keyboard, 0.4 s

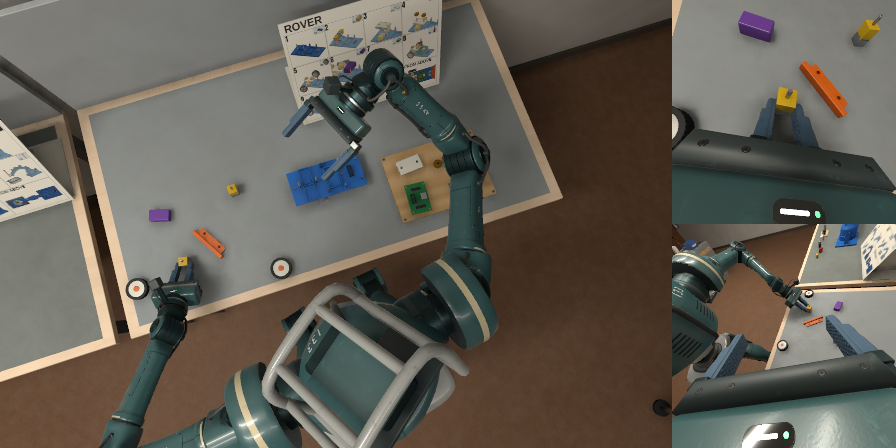R -52 819 285, -67 43 -61, -65 6 76, 110. L -405 1180 87, -7 65 76, 100 0 9, 23. Base. Camera 2008, 0 99 17, 100 0 0

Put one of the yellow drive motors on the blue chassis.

L> d4 r26 w2 e1 j2 x23
